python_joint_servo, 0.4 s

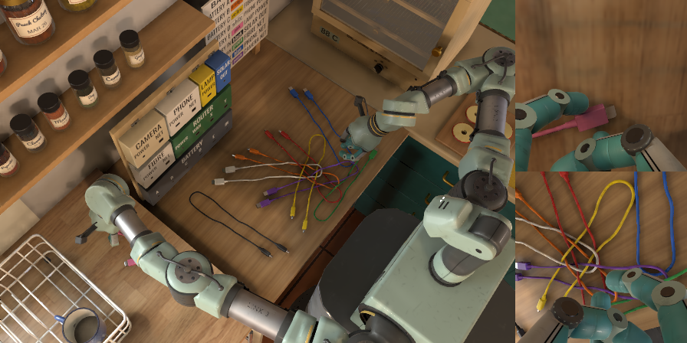R joints 93 74 -98 145 -136 81 25, 385 -266 114, 38 19 -90, -81 -40 -43, 21, tips 0 28 103, 12 7 147, -12 7 147. L joints 87 19 -94 29 -123 91 17, 719 308 68, 17 12 -98, 84 51 21, 34, tips 0 -28 103, 21 -9 145, -21 -12 144. Torso joints 384. Base. Camera 148 435 1333, 27 -36 -89, -77 -64 2
right.servo_j([1.615, 1.297, -1.709, 2.522, -2.374, 1.417, 0.441])
right.gripper.move(0.021)
right.move_thumb(0.000, 0.028, 0.103)
right.move_index(0.012, 0.007, 0.147)
right.move_middle(-0.012, 0.007, 0.147)
left.servo_j([1.513, 0.324, -1.641, 0.512, -2.140, 1.584, 0.289])
left.gripper.move(0.034)
left.move_thumb(0.000, -0.028, 0.103)
left.move_index(0.021, -0.009, 0.145)
left.move_middle(-0.021, -0.012, 0.144)
torso.move(0.384)
base.move(0.000, 0.000, 0.000)

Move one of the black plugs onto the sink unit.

right.move_thumb(0.000, 0.028, 0.101)
right.move_index(0.012, 0.006, 0.147)
right.move_middle(-0.012, 0.006, 0.147)
left.servo_j([1.583, 0.480, -1.665, 0.922, -2.172, 1.634, 0.389])
left.move_thumb(0.000, -0.028, 0.102)
left.move_index(0.020, -0.010, 0.147)
left.move_middle(-0.020, -0.012, 0.146)
